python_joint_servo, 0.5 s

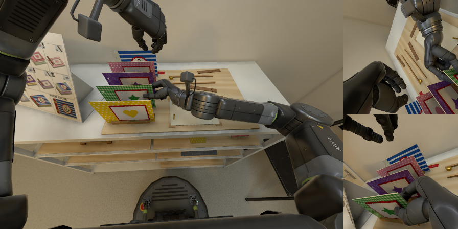R joints 75 38 -77 126 21 -41 133, 457 74 956, 0 94 -34, 100 0 0, 0, tips 15 40 123, 23 53 126, 9 54 124, -10 40 62, -21 39 56. L joints 106 28 -59 100 83 -86 -29, 517 43 1095, 55 15 -82, -3 99 16, 9, tips 15 -35 124, 21 -59 126, 4 -59 125, -12 -60 122, -28 -62 109. Torso joints 197. Base. Head -3 47. Camera 143 -4 1269, 57 -4 -82, -5 -100 1
right.servo_j([1.316, 0.666, -1.348, 2.198, 0.367, -0.724, 2.321])
right.gripper.move(0.000)
right.move_thumb(0.015, 0.040, 0.123)
right.move_index(0.023, 0.053, 0.126)
right.move_middle(0.009, 0.054, 0.124)
right.move_ring(-0.010, 0.040, 0.062)
right.move_little(-0.021, 0.039, 0.056)
left.servo_j([1.843, 0.483, -1.038, 1.745, 1.454, -1.496, -0.508])
left.gripper.move(0.009)
left.move_thumb(0.015, -0.035, 0.124)
left.move_index(0.021, -0.059, 0.126)
left.move_middle(0.004, -0.059, 0.125)
left.move_ring(-0.012, -0.060, 0.122)
left.move_little(-0.028, -0.062, 0.109)
torso.move(0.197)
base.move(0.000, 0.000, 0.000)
head.move(-0.054, 0.821)

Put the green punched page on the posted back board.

right.servo_j([1.491, 0.799, -1.360, 2.237, 0.665, -0.676, 2.289])
right.move_thumb(0.020, 0.074, 0.104)
right.move_index(0.019, 0.032, 0.115)
right.move_middle(0.005, 0.039, 0.116)
right.move_ring(-0.010, 0.041, 0.057)
right.move_little(-0.021, 0.040, 0.052)
left.servo_j([1.844, 0.482, -1.038, 1.745, 1.454, -1.497, -0.506])
left.gripper.move(0.010)
left.move_index(0.021, -0.059, 0.125)
